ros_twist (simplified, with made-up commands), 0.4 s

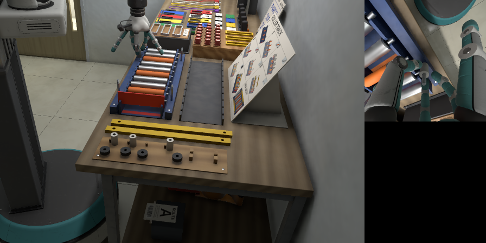R 441 106 865, 0 0 -100, 29 96 0, 31, tips 0 -24 146, 101 -33 139, 13 17 146, -14 20 146, -104 -34 137. Base. Camera 221 -1242 1425, 26 78 -56, 96 -27 6

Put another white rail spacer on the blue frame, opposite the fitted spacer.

twist: {linear: {x: 0.000, y: -0.002, z: 0.019}, angular: {x: 0.00, y: 0.00, z: 0.00}}
gripper: {position: 0.033}
thumb: {thumb_x: 0.000, thumb_y: 0.000, thumb_z: 0.000}
index: {index_x: 0.021, index_y: -0.006, index_z: -0.016}
middle: {middle_x: 0.000, middle_y: 0.000, middle_z: 0.000}
ring: {ring_x: 0.002, ring_y: -0.002, ring_z: 0.002}
little: {little_x: -0.006, little_y: -0.002, little_z: -0.007}
cmd_vel: {linear: {x: 0.000, y: 0.000}, angular: {z: 0.000}}
